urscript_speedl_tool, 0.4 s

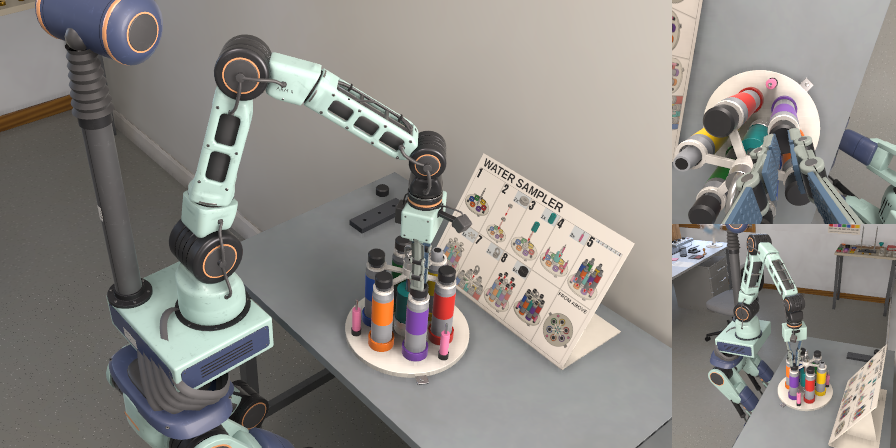R 162 1045 1243, 1 100 1, -37 1 -93, 14. Base. Camera 1264, 0 59 81, 100 0 0

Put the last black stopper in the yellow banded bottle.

speedl(in_tool([-0.031, -0.066, -0.148, -0.01, 0.04, -0.09]), a=5)
rq_move(156)
set_base([0.000, 0.000, 0.000])
